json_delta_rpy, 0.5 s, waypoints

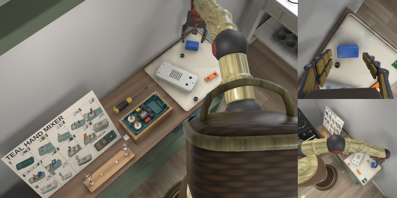R 779 -172 87, 1 0 -100, -49 -87 0, 79. Base. Camera -38 339 1439, 39 -13 -91, -33 -94 -1

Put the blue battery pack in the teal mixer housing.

{"arm": {"position": {"x": -0.3, "y": -0.4, "z": -40.1}, "rotation": {"roll": 0.0, "pitch": 0.1, "yaw": -0.5}}, "base": {"forward": -0.1, "left": -0.1, "turn_left": 0.0}}
